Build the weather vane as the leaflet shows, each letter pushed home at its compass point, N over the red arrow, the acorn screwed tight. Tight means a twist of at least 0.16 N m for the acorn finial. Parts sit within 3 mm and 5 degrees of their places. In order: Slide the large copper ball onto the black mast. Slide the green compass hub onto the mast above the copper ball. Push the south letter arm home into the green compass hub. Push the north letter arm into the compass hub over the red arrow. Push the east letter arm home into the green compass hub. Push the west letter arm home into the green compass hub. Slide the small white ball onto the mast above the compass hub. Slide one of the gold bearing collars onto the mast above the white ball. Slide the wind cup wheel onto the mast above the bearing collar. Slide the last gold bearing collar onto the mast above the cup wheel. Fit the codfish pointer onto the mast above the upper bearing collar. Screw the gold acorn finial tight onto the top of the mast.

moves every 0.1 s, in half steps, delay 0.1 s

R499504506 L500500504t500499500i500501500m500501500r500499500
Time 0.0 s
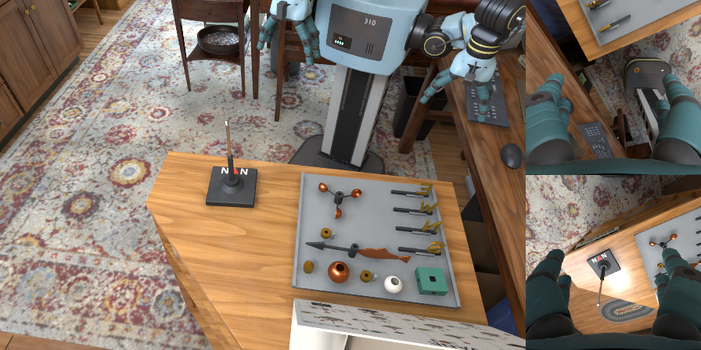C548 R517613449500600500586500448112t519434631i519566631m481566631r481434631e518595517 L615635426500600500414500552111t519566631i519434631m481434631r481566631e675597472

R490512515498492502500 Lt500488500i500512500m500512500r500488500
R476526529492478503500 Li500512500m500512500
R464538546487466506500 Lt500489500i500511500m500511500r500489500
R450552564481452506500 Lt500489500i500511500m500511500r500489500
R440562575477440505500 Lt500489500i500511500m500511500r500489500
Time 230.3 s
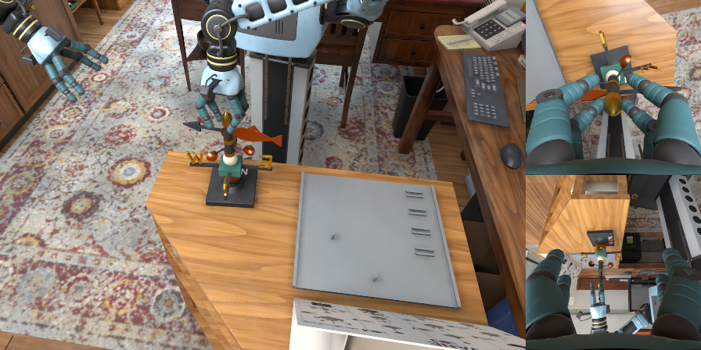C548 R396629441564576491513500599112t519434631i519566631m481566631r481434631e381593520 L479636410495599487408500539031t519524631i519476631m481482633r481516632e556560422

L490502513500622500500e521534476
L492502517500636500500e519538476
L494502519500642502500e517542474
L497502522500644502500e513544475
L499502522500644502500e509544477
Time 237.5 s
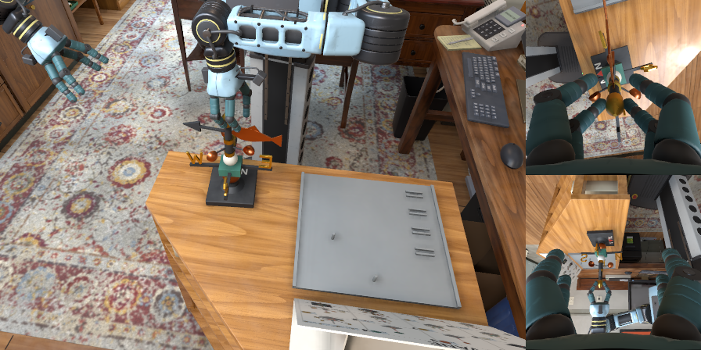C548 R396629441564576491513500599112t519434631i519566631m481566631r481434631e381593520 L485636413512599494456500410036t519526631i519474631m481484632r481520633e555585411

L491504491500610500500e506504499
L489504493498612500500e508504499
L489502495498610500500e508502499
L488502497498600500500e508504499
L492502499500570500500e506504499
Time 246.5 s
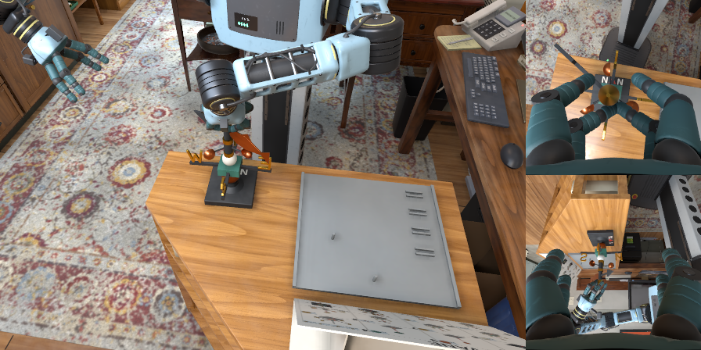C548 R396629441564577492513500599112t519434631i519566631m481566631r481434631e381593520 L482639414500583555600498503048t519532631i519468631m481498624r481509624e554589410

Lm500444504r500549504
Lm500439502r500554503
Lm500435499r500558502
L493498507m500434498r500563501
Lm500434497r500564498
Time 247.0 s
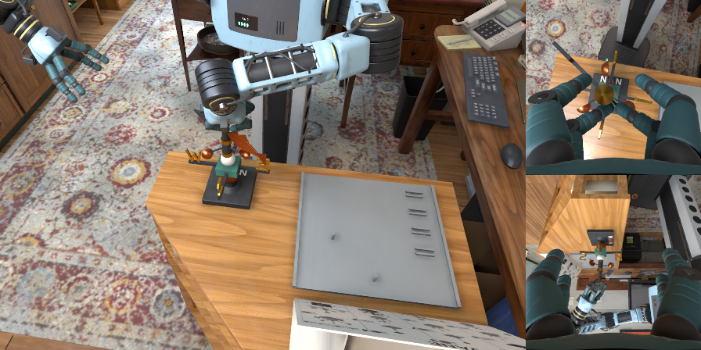C548 R397629441564577492513500599112t519434631i519566631m481566631r481434631e381593520 L483639413501584555600498502050t519533631i519467631m481492626r481513624e554588411

Lm500482498r500497501
Lm500521504r500472504
Lm500532505r500468504
Lm500526503r500480501
hold
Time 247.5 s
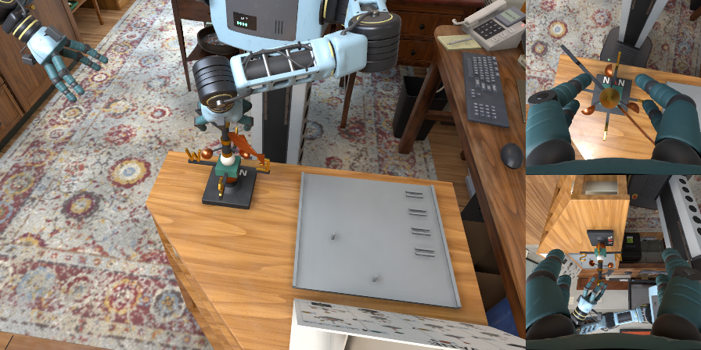C548 R396629441564576491513500599112t519434631i519566631m481566631r481434631e381593520 L481638414499584555600500502050t519533631i519467631m481457631r481540631e554588411

hold
Lr500498500
hold
hold
hold
L504500502
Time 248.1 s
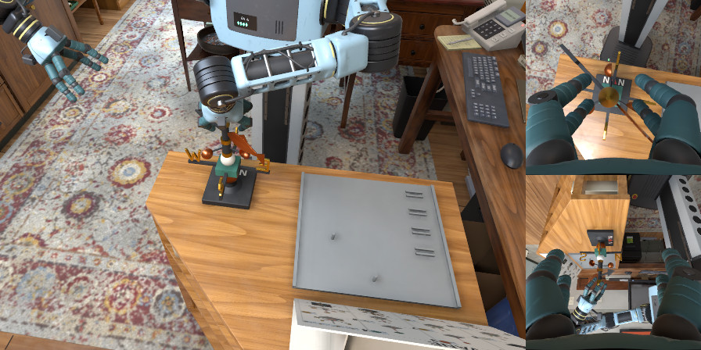C548 R396629441564576491513500599112t519434631i519566631m481566631r481434631e381593520 L481638414499584554600500502050t519533631i519467631m481466631r481534631e554588411

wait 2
L502490500
L502476500
L502456498
L503442492
L504432482
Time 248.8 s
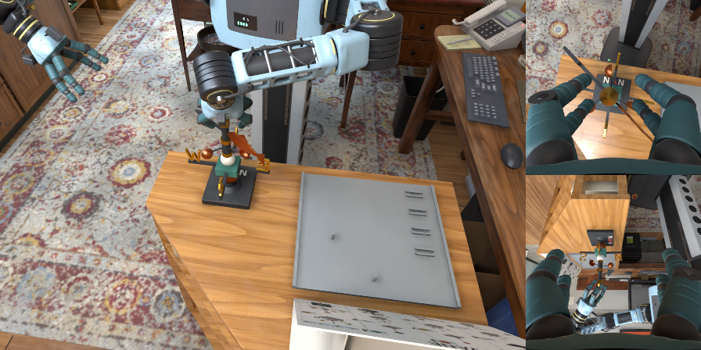C548 R396629441564576491513500599112t519434631i519566631m481566631r481434631e381593520 L481634414499584554600500502050t519533631i519467631m481466631r481534631e554586411

L503426472
L504430466
L504438468e472474511
L505456478e479476509
L503474488
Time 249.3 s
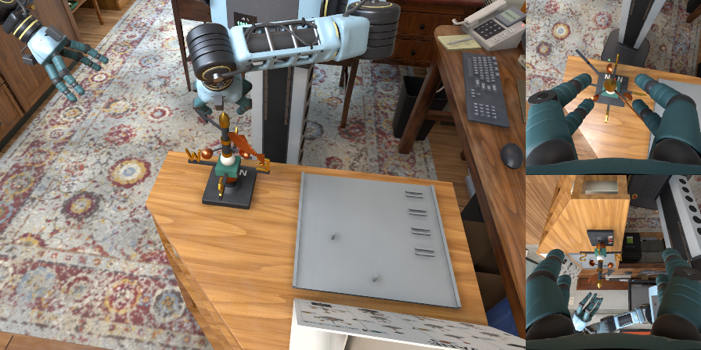C548 R396629441564576491513500599112t519434631i519566631m481566631r481434631e381593520 L481621408499584554600500502050t519533631i519467631m481466631r481534631e551583412

L504490497
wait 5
L504502500
hold
hold
hold
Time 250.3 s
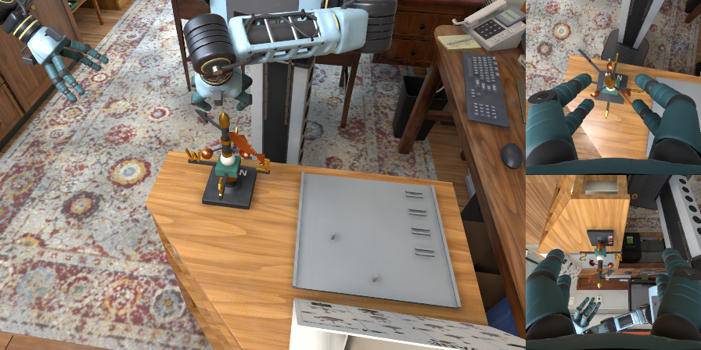C548 R396629441564576491513500599112t519434631i519566631m481566631r481434631e381593520 L481617407499584554600500502050t519533631i519467631m481466631r481534631e549581413

L510510501490488501500
L516518500482476500500
L525526497474464499500
L527528497472460497500
L527528497472460495500
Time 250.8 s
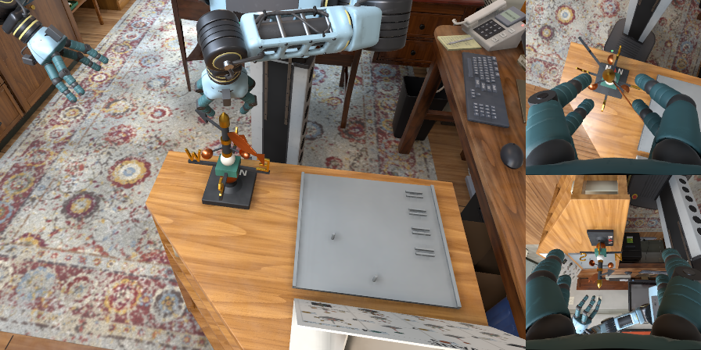C548 R396629441564576491513500599112t519434631i519566631m481566631r481434631e381593520 L483620406493589545599500515050t519533631i519467631m481466631r481534631e556580412

L525528497473460493500
L523528497473460491500e541472513
L523528497473460491500
L523528497473460489500
L523530497473460487500
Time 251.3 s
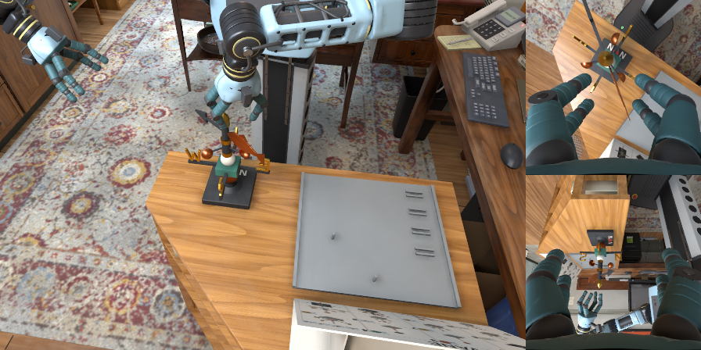C548 R396629441564576492513500599112t519434631i519566631m481566631r481434631e381593520 L488626404489596524591500543050t519533631i519467631m481466631r481534631e567575414

L523530495476458485500
L523530497476460483500
L523528497478460483500
L521530496480464483500
L516540498485474488500
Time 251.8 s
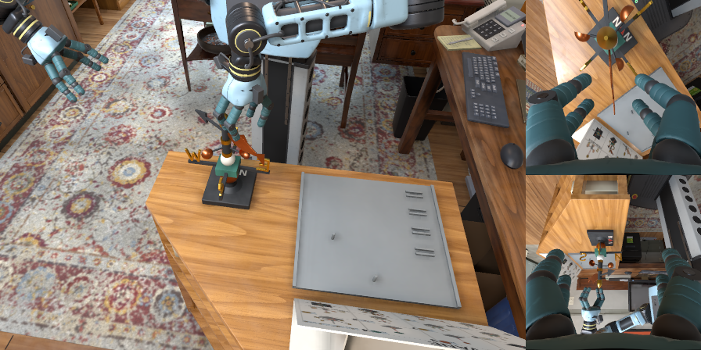C548 R396629441564576491513500599112t519434631i519566631m481566631r481434631e381593520 L492632403496600505575500567050t519533631i519467631m481466631r481534631e569571416

L510552499491484493500e488500499
L509558507496490498500e492506497
L512556514500488500500
L519540525500478500500
L524524533500470500500
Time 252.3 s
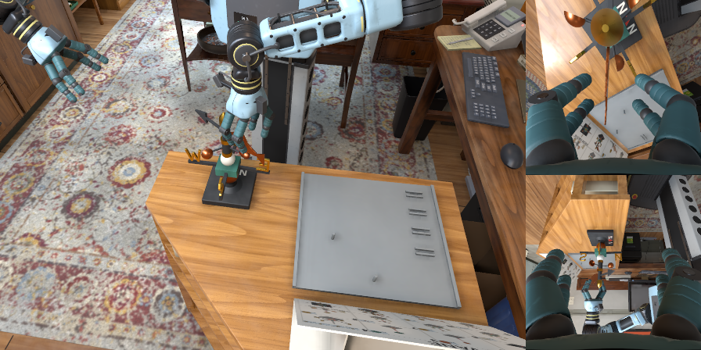C548 R396629441564576492513500599112t519434631i519566631m481566631r481434631e381593520 L494642403500600500566500575050t519533631i519467631m481466631r481534631e568571416

L525510539500464500500
L523504541500462500500
L518502536500462500500
L514500532500464500500
L510502529500468500500
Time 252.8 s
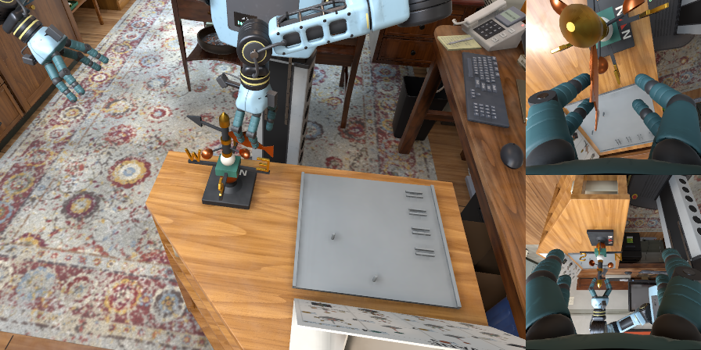C548 R396629442564576491513500599112t519434631i519566631m481566631r481434631e381593520 L498644411500600499545501589050t519533631i519467631m481466631r481534631e572570417

L509502527502470500500e501484508
L505502523502474500500
L504502519500476500500
L502500516500476500500
L502502514500478500500
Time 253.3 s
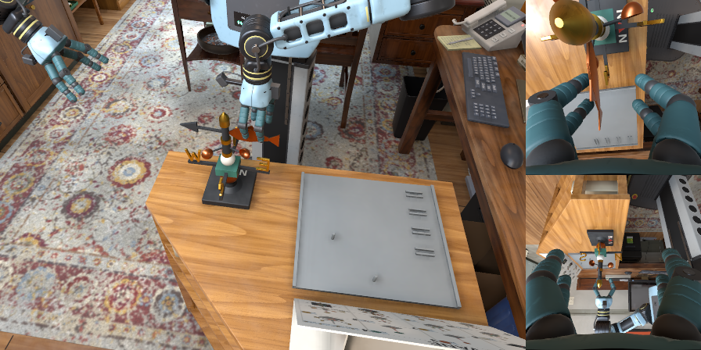C548 R396629441564576491513500599112t519434631i519566631m481566631r481434631e381593520 L499644415500600500526500597050t519533631i519467631m481466631r481534631e572568419

L503502512
L503500506500492500500
L502490496
L501474488
L499452488
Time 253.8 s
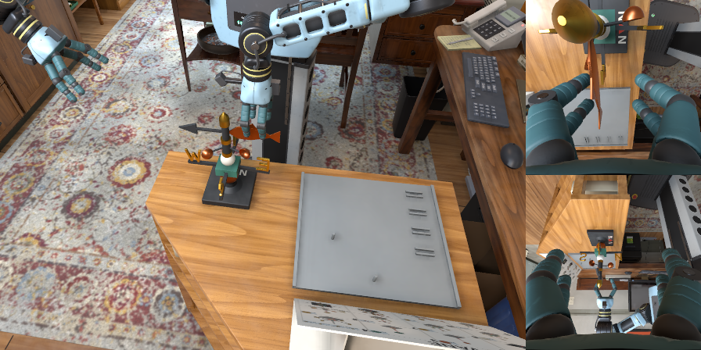C548 R396629441564576491513500599112t519434631i519566631m481566631r481434631e381593520 L499642416500600500518500598050t519533631i519467631m481466631r481534631e572566419

L501434492
L502418496e510472519
L502414500e509470521
L502420502e506472521
L502432502
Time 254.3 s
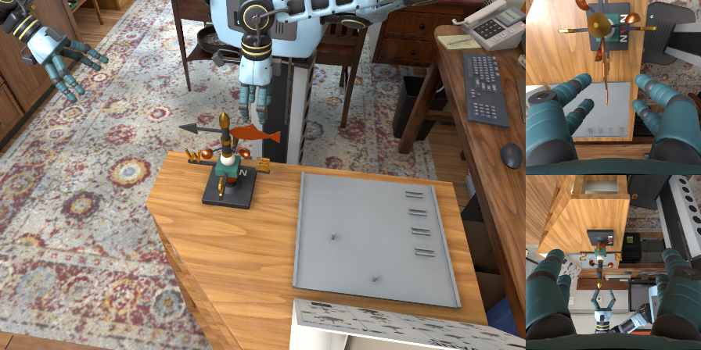C548 R396629442564576491513500599112t519434631i519566631m481566631r481434631e381593520 L498626415500600500518500598050t519533631i519467631m481466631r481534631e574562423

L504456500
L504478500
hold
hold
hold
L493524475501506504500
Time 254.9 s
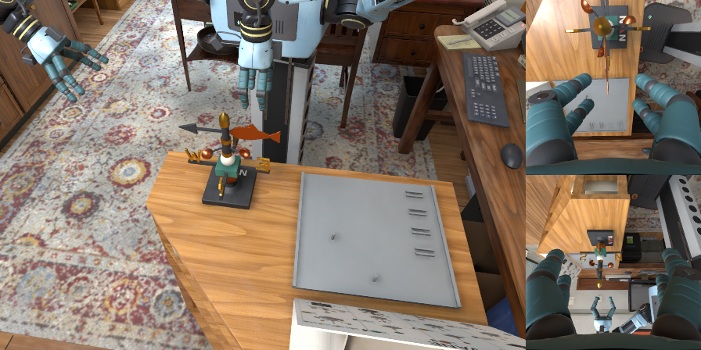C548 R396629441564576491513500599112t519434631i519566631m481566631r481434631e381593520 L499621415500600500518500598050t519533631i519467631m481466631r481534631e575560424

L482548449501510508500
L473570426503514510500
L468582413503516512500e470546466
L469588412501518512500e466550466
L471592412501518512500e466552468
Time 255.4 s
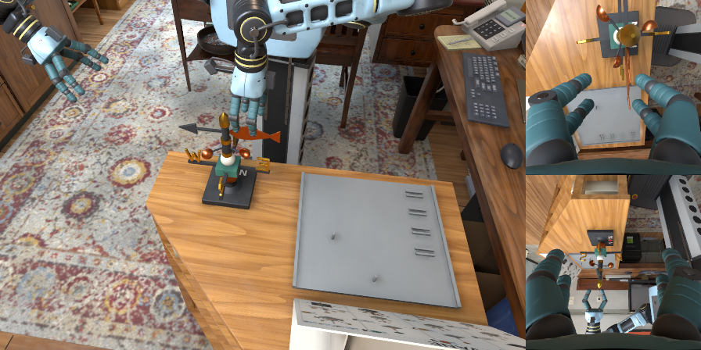C548 R396629441564576491513500599112t519434631i519566631m481566631r481434631e381593520 L494631403495600502525499597050t519533631i519467631m481466631r481534631e572566419

L472594414501516510500
L474596414501514510500
L476600414501514510500
L478600417501514510500
L479604423501512510500
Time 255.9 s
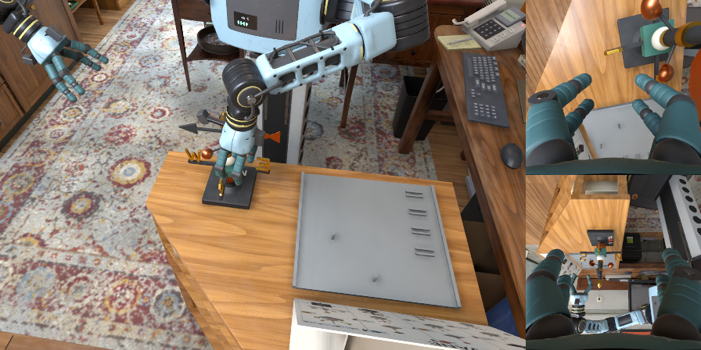C548 R396629441564576491513500599112t519434631i519566631m481566631r481434631e381593520 L487652384488599506537499593050t519533631i519467631m481466631r481534631e562582412

L482604435501510508500e449572486
L485606460499508508500e459562491
L487600488499506506500e472548497
L492586513
L497568526
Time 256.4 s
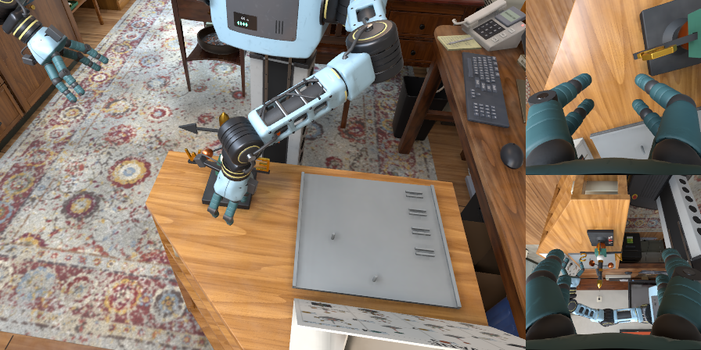C548 R396629441564576491513500599112t519434631i519566631m481566631r481434631e381593520 L483671376485599508542499591050t519533631i519467631m481466631r481534631e555593410

L499544522
L500522514
hold
hold
hold
L496500501
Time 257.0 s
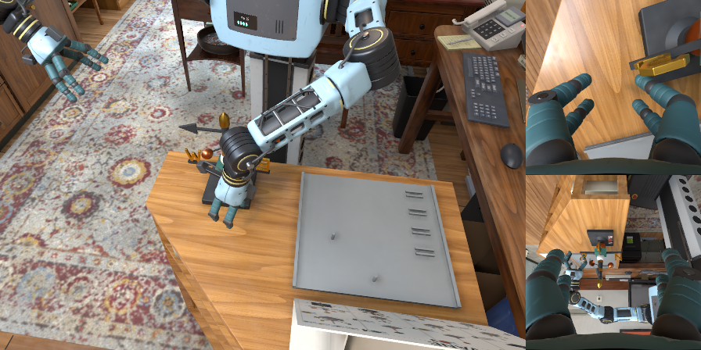C548 R396629441564576491513500599112t519434631i519566631m481566631r481434631e381593520 L483678379484598507542500591050t519533631i519467631m481466631r481534631e555596409

L490500503
L487500504
L488500503
L492502503
L492502503
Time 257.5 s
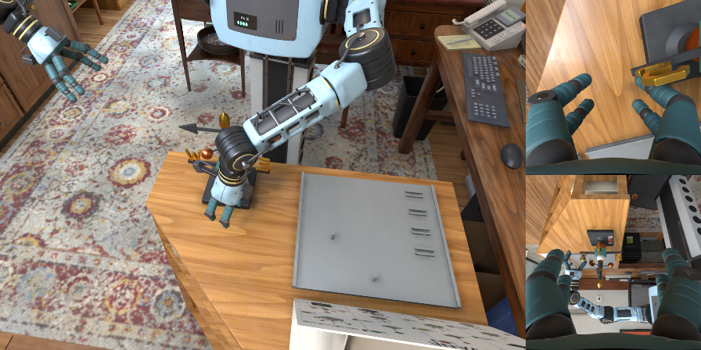C548 R396629441564576491513500599112t519434631i519566631m481566631r481434631e381593520 L480677379484598508542500591050t519533631i519467631m481466631r481534631e552597410

hold
hold
hold
hold
L516500498
L531496496
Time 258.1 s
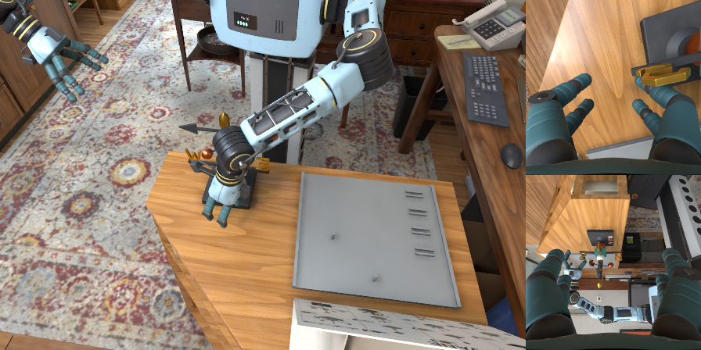C548 R396629441564576491513500599112t519434631i519566631m481566631r481434631e381593520 L479677379484598507542500591050t519533631i519467631m481466631r481534631e552597410

L543476493
L549452494
L549426496e550450504
L550412500
L554406505
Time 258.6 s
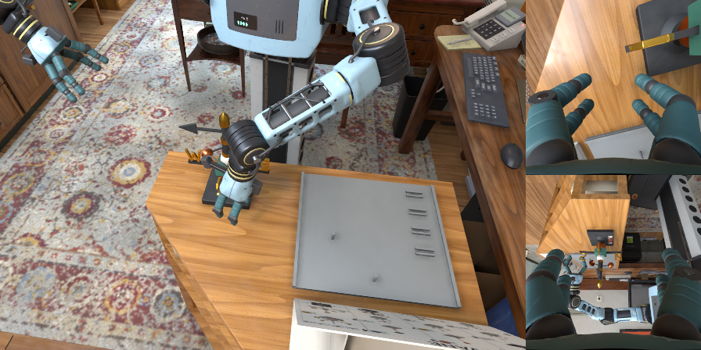C548 R396629441564576491513500599112t519434631i519566631m481566631r481434631e381593520 L487671378484598507542500591050t519533631i519467631m481466631r481534631e560593409

L559404509
L567406514
L572406517
L576408519e571456529
L574410519
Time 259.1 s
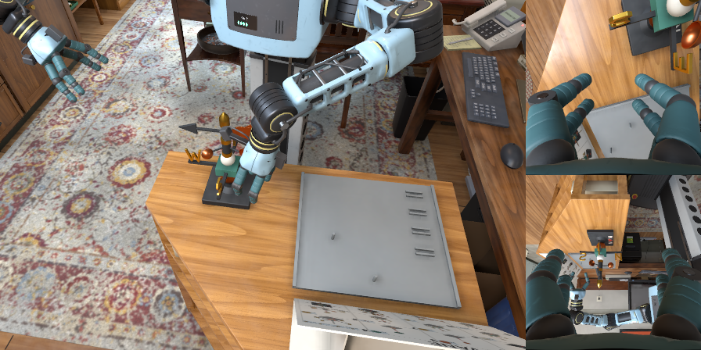C548 R396629441564576491513500599112t519434631i519566631m481566631r481434631e381593520 L498652380483598507542501591050t519533631i519467631m481466631r481534631e574583413

L568420518
L557432515
L539456511
L522478505
hold
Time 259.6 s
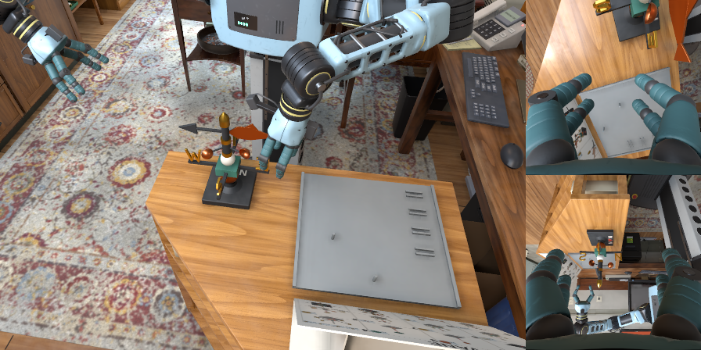C548 R396629442564576491513500599112t519434631i519566631m481566631r481434631e381593520 L511636383483598507542501591050t519533631i519467631m481466631r481534631e586578418

hold
hold
hold
hold
hold
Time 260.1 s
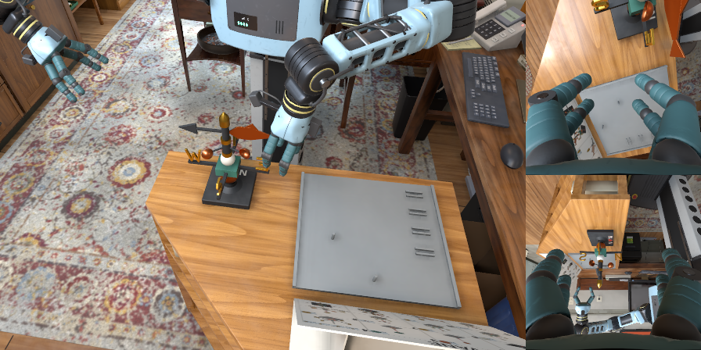C548 R396629441564576491513500599112t519434631i519566631m481566631r481434631e381593520 L512635383484598507542500591050t519533631i519467631m481466631r481534631e586578419

hold
hold
hold
hold
hold
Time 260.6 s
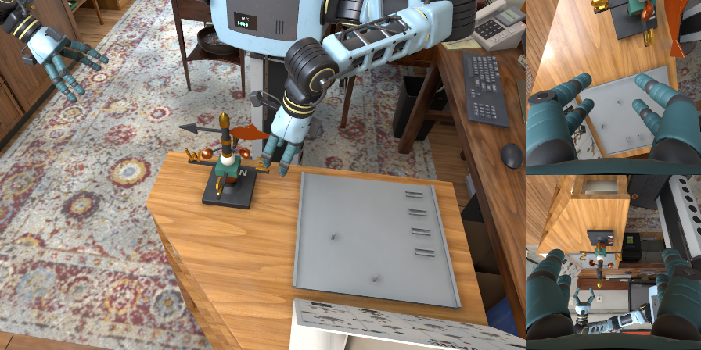C548 R396629441564576491513500599112t519434631i519566631m481566631r481434631e381593520 L512635383484598507542500591050t519533631i519467631m481466631r481534631e586578419

done
